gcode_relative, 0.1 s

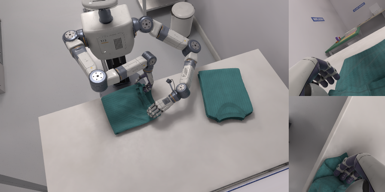R 345 112 53, 11 -74 -67, 33 66 -68, 55, tips 15 12 125, 21 82 125, 4 82 125, -13 82 122, -28 84 109. L 543 138 53, 8 -57 -82, -30 77 -56, 55, tips 15 -11 125, 21 -82 125, 4 -82 125, -12 -82 122, -27 -85 109. Base. Camera 1085 -11 1333, -45 9 -89, 26 97 -4

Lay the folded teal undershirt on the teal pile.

T1 G91 G1 X-0.1 Y1.1 Z0.0 A0.5 B0.5 C0.0 S55.3
T2 G91 G1 X0.0 Y0.2 Z0.8 A1.0 B0.0 C0.0 S55.5
